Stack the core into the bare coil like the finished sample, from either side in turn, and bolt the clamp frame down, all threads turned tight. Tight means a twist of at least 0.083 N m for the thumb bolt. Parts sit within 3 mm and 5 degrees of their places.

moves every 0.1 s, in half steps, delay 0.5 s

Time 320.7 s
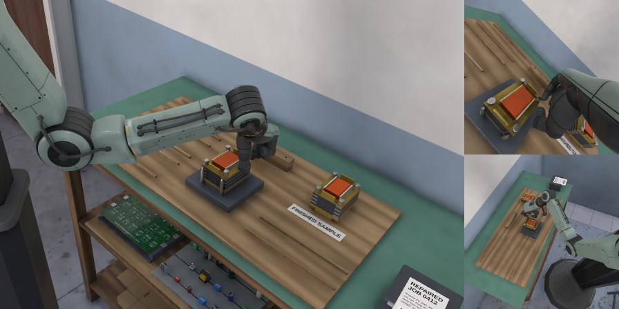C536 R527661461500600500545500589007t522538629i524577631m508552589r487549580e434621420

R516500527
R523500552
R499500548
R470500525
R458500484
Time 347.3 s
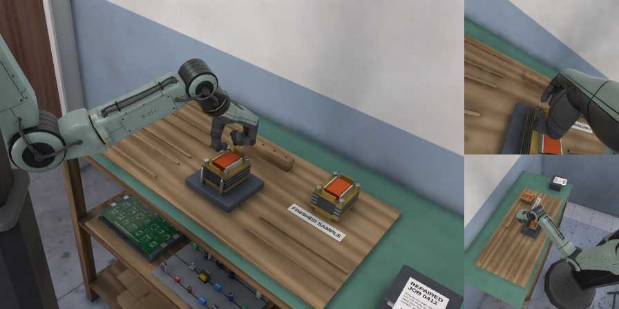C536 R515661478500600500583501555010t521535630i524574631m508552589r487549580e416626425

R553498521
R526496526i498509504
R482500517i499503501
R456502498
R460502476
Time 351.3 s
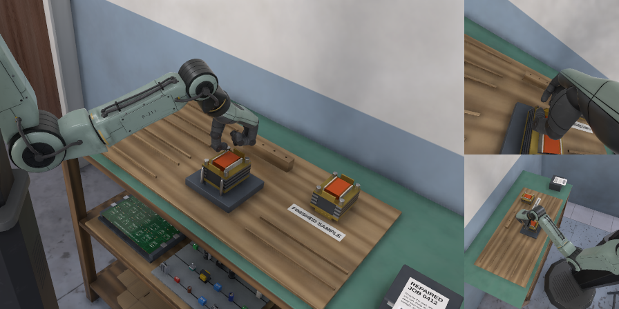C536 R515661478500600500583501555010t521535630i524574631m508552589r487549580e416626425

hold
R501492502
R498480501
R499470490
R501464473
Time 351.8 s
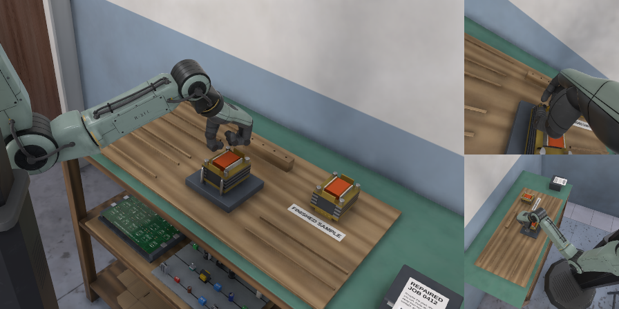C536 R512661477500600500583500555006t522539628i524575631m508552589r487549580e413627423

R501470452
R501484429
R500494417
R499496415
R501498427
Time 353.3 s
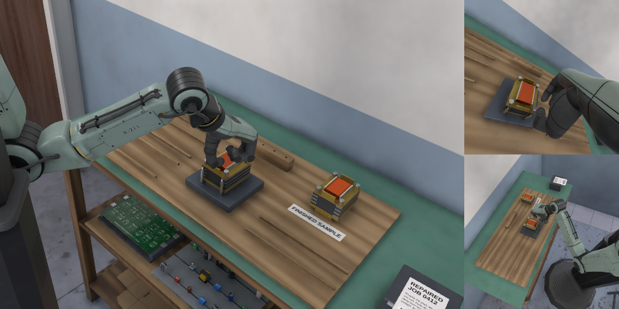C536 R512653449500600500583500555007t522538629i524575630m508552589r487549580e410628417

hold
R498512501
R498524501
R501528502
R501526502
R498522501
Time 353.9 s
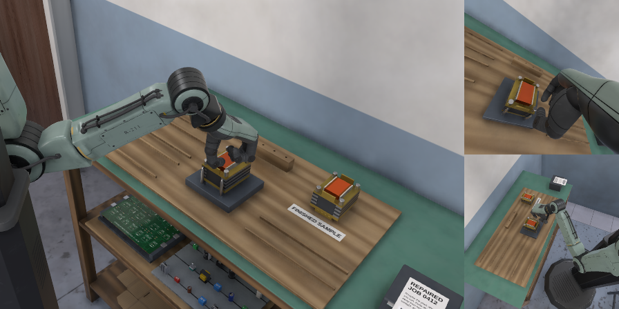C536 R512653450500600500583500555007t522538629i524575630m508552589r487549580e411628417

R503514497
R521508494
R537502492
R519500509
R487498527
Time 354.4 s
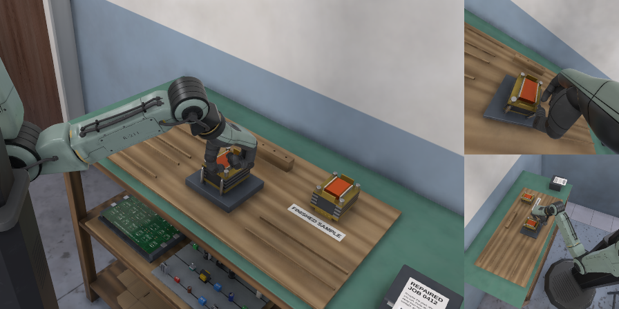C536 R512659450500600500583500555007t522538629i524575630m508552589r487549580e409628417

R457500508
R443502482t506501500
R468500467
R509500464
R538506487i501494498
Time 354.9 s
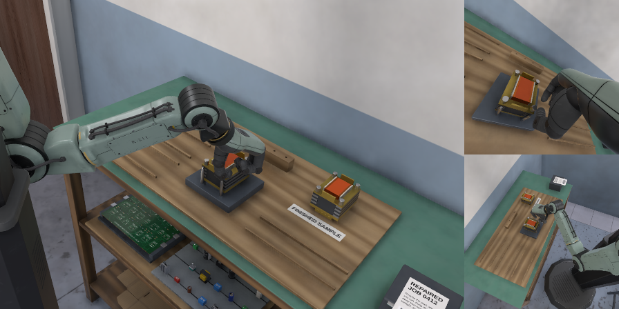C536 R517661450500600500583500555008t521537629i524575630m508552589r487549580e413628417

R549504520i501495499
R523498537t499500500i500499500
R483498538
R455498508
R445502480
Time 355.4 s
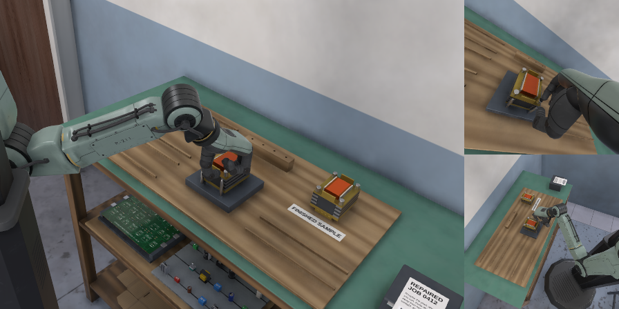C536 R510660447501600500583499555009t523538629i523580632m508552589r487549580e407629416

R470500467t508499500
R509500464t502500500
R536506488i501494498
R547504520t499500500
R523500537i500499500
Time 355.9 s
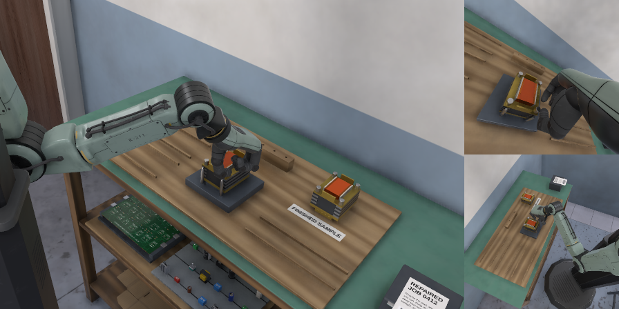C536 R514661450500600500583500555005t516539628i524574631m508552589r487549580e409628417

R485498537
R457498510
R443502482
R468500467
R509500464t502500500i500499499
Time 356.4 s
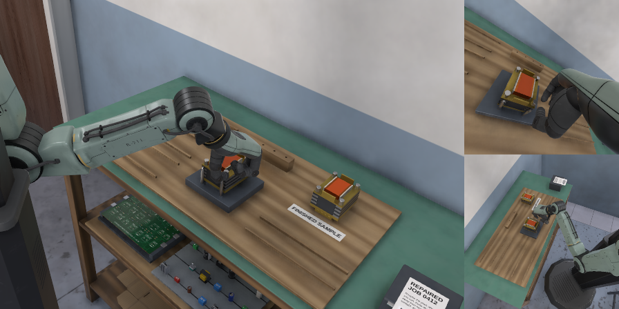C536 R516661447500600500583500555006t523538629i524574630m508552589r487549580e412628417

R536506486i501494498
R549504520i501495498
R523498537i500499500
R485498537
R455498508t501500500
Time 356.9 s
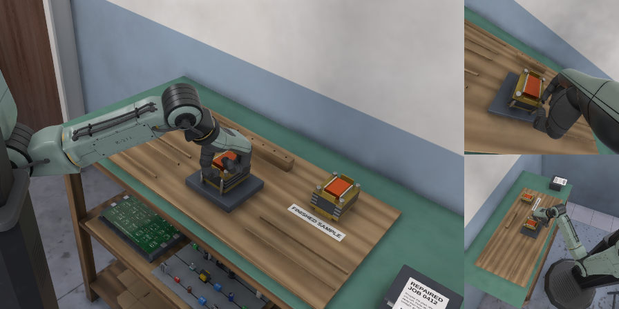C536 R510660448501600500583499555009t522538629i523580632m508552589r487549580e406629416

R443502480i500501500
R466500468
R509500464
R536506488i501494498
R547504520i501495499
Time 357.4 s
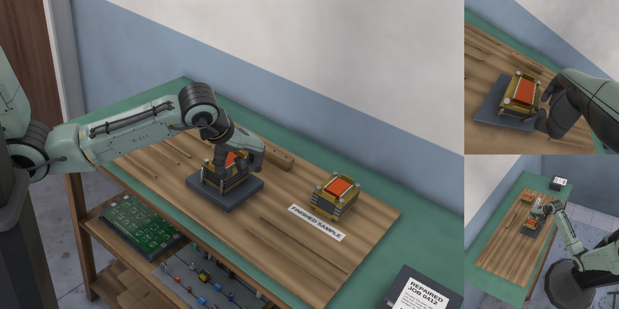C536 R516661451500600500584500555006t517538628i524574630m508552589r487549580e412628417

R523500537i500499500
R485498537
R457498508t501501500
R443502480
R468500467t507500500
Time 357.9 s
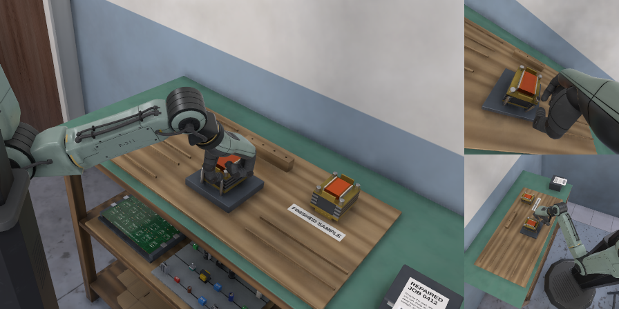C536 R513661446500600500583500555007t522538629i524576631m508552589r487549580e409628416

R509500464
R536506488t501500500
R547504520t499500500i500495498
R523498537i500499499
R485498537
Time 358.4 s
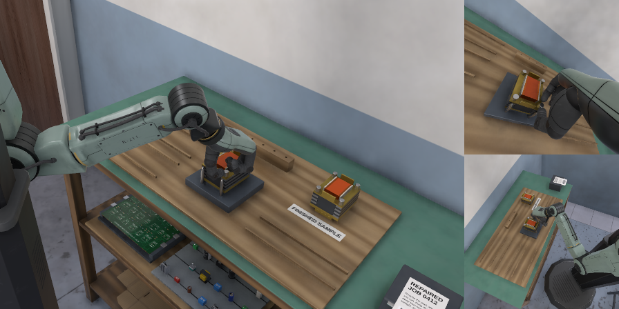C536 R510661449500600500583500555007t521538629i524576631m508552589r487549580e406629416

R457498508i500501500
R445502480
R466500466
R507500465t502499500i500499500
R536506488t501500500i501494499
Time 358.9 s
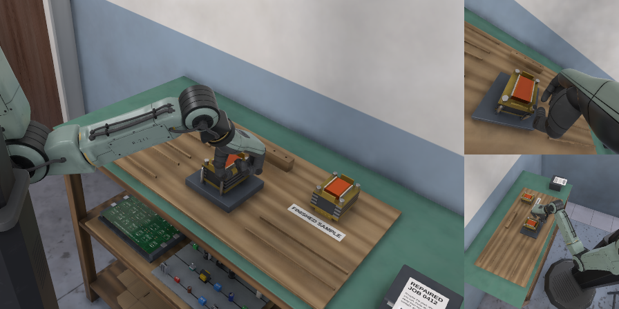C536 R517661450499600500583500555007t521538628i524574630m508552589r487549580e413628417

R549502520i501495499
R523498537i500499500
R485498537
R457500508
R443502480
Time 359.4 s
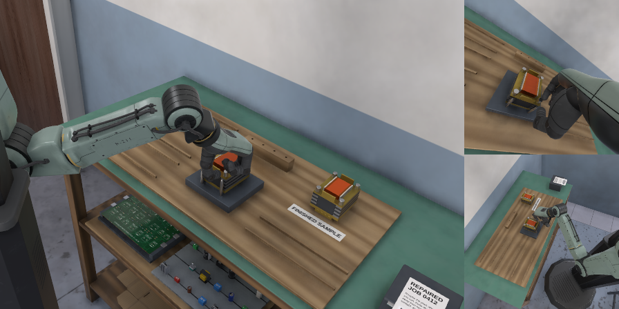C536 R511660446501600500583500555008t522538628i523578631m508552589r487549580e407629416

R464500466t507497501
R507498465t502499501
R536506488i501494498
R549504520i500495498
R523500537i500499500
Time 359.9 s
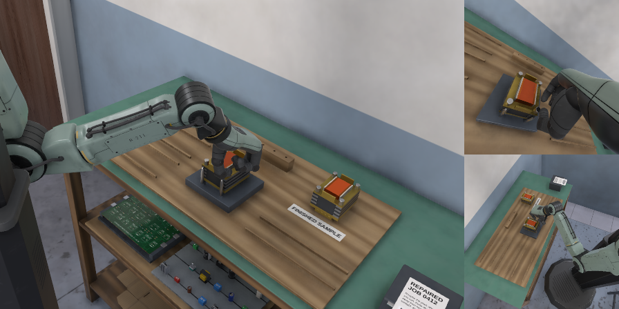C536 R514661450500600500584500555003t515541627i524574631m508552589r487549580e410628417

R485498537
R455498508
R443502480t506501500
R468500467
R504500462
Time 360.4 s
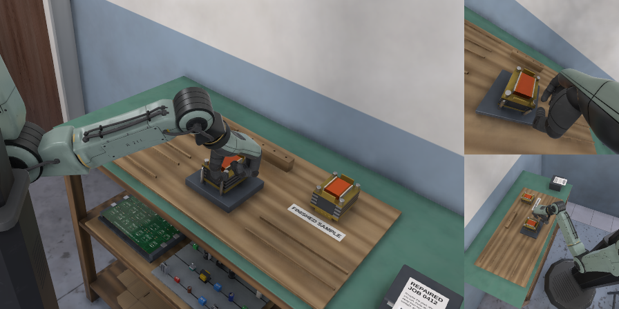C536 R516661447500600500583500555007t523538629i524574630m508552589r487549580e412628417

R510506470t499500500i501494498
R505504486t499500500i501494498
Ri500499499
hold
Ri500501500
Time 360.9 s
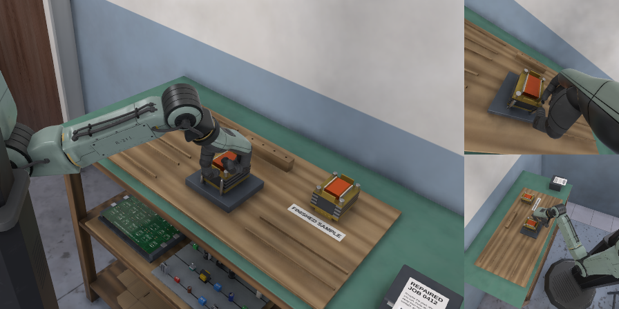C536 R510660448501600500583499555009t523538629i523580632m508552589r487549580e406629416

hold
R515500508
R538500525
R535500538
R503500543
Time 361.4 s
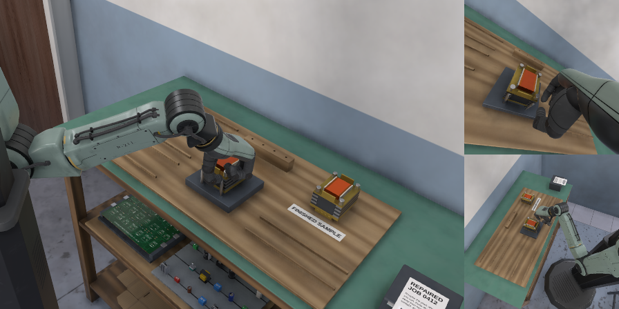C536 R511661444500600500583500555006t522538629i524574630m508552589r487549580e407629416

R471500523
R446500492t505501500
R451502472t507499500
R487500462t504499500
R524504475t501500500
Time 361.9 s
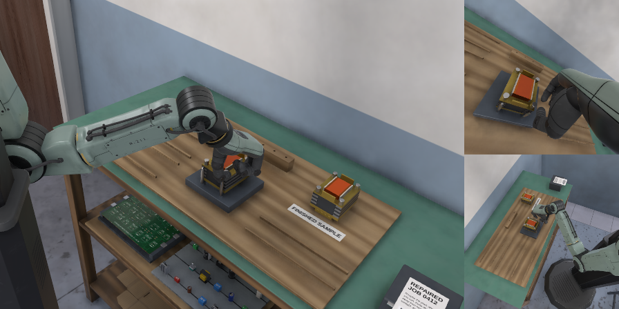C536 R517661449500600500583500555006t522538629i524574630m508552589r487549580e413628417

R547506504t500500501i501493498
R539500529t499500500
R503500541i499500500
R468498525i500501500
R445500494t504501500i500501500
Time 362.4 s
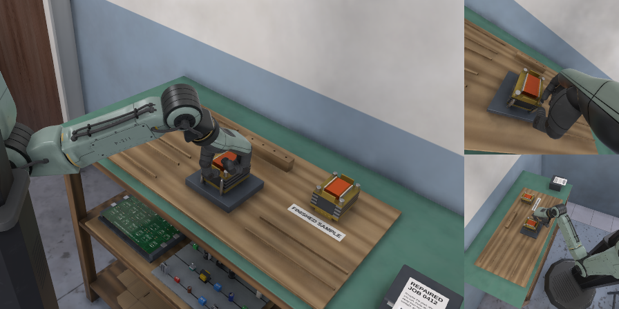C536 R510660447501600500583499555009t522538628i523580632m508552589r487549580e406629416

R453502471t507499500
R489498461t504500500
R524502475t501500500i500495499
R547506504i500493498
R539500529
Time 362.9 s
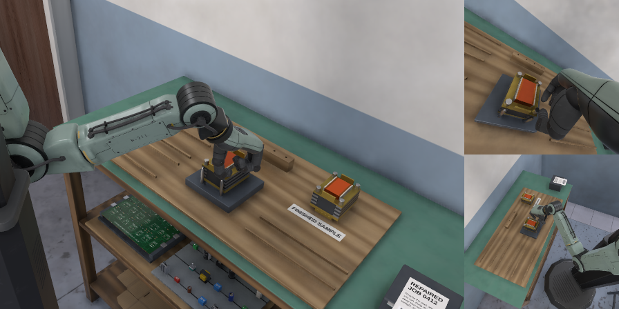C536 R515661451500600499584500555005t515539628i524575630m508552589r487549580e411628417

R503498541i500499500
R469498523i500501500
R445500494
R451502472t506499501
R487498462t504499500
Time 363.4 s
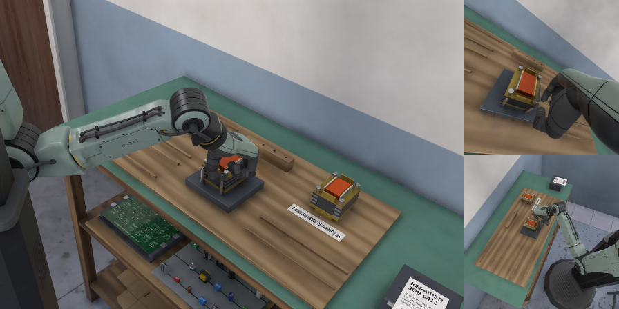C536 R515661447500600500583500555007t522538629i524575630m508552589r487549580e411628417

R524502475t501500500i500495499
R549506503i501493498
R539500529
R503498541i500499500
R467500524i500501500
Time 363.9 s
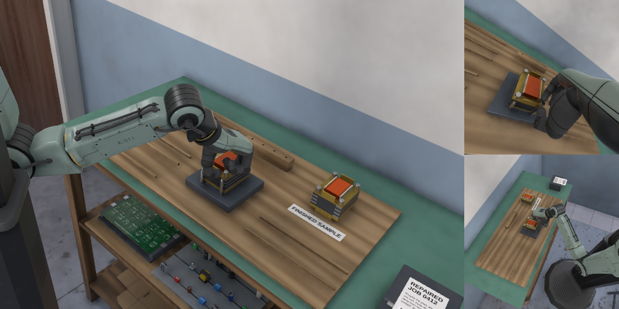C536 R510661449500600500583499555008t522538629i523579631m508552589r487549580e406629416

R444500493
R451502472t506498501
R487498462t505499500
R524502475t501500500i500495499
R547506504i500493498
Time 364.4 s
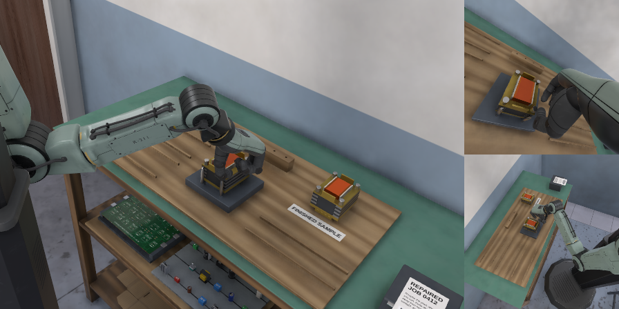C536 R517661450500600500584500555007t519537629i524574630m508552589r487549580e412628417

R539500529t499500500i500497500
R503498541i500499500
R467498524i500501500
R444500493t504501500i500501500
R453502471t506498501
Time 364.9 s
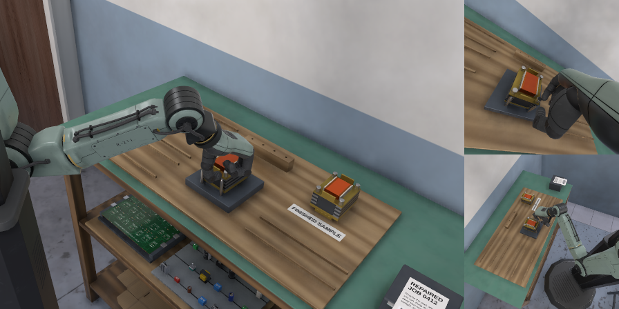C536 R512661446500600500583500555007t523538628i524577631m508552589r487549580e408629416

R489498461t505499501
R524502475t501499500i500496499
R547506504i501493498
R540500531i500498499
R503498541
